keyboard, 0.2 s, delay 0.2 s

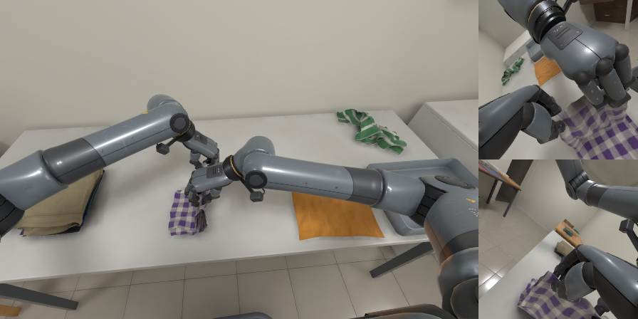R -105 512 297, -27 96 -2, -96 -27 -9, 1, tips 18 42 122, 25 59 125, 6 59 125, -13 53 121. L -113 511 409, -19 98 -2, -98 -19 -9, 1, tips 17 -41 122, 25 -58 124, 6 -59 125, -13 -52 121. Base. Head -7 49. Camera 1488, 0 75 66, 100 0 0

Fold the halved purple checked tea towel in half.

R> d17 f16 w2 j3 x1 L> d17 f16 w2 j2 x1
